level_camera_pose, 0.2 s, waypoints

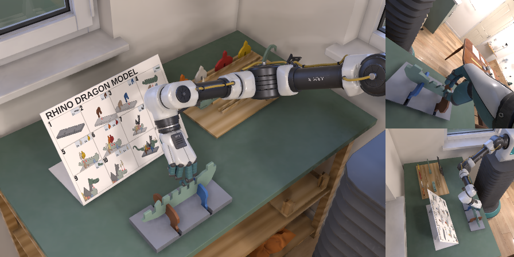R 3 1001 844, -8 99 -13, 58 -6 -82, 15, tips 15 31 124, 24 62 125, 7 62 125, -10 41 66, -22 39 59. Base. Camera 1152, 2 70 72, 100 -3 0
R501750461492599487558494418015t500500500i500500500m500500500r500500500l500500500 B500500500

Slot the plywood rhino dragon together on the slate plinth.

R498747465491599488546493411015
